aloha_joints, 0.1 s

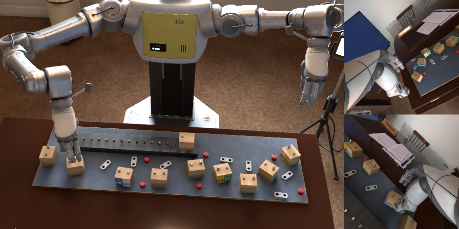R joints 66 68 -44 94 -105 73 -156, 669 -258 119, -1 0 -100, 97 26 -1, 64, tips 12 11 134, 25 91 135, 7 90 135, -11 43 71. L joints 11 96 22 125 91 -84 41, 495 459 255, 0 0 -100, -100 0 0, 58, tips 12 -13 134, 26 -87 135, 6 -87 135, -11 -43 71. Torso joints 498. Base. Camera 1442 102 1116, -69 -5 -72, -7 100 1
[0.196, 1.684, 0.389, 2.185, 1.589, -1.470, 0.712, 0.56, 0.012, -0.013, 0.134, 0.026, -0.087, 0.135, 0.006, -0.087, 0.135, -0.011, -0.043, 0.071, 1.145, 1.180, -0.770, 1.639, -1.835, 1.269, -2.714, 0.62, 0.012, 0.011, 0.134, 0.025, 0.091, 0.135, 0.007, 0.090, 0.135, -0.011, 0.043, 0.071, 0.498, 0.000, 0.000, 0.000]

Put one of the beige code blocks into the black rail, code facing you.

[0.196, 1.684, 0.389, 2.186, 1.589, -1.471, 0.712, 0.38, 0.013, -0.032, 0.132, 0.025, -0.074, 0.134, 0.006, -0.075, 0.133, -0.011, -0.043, 0.068, 1.094, 1.192, -0.770, 1.623, -1.834, 1.208, -2.769, 0.60, 0.012, 0.012, 0.134, 0.025, 0.089, 0.135, 0.007, 0.089, 0.135, -0.010, 0.043, 0.071, 0.498, 0.000, 0.000, 0.000]
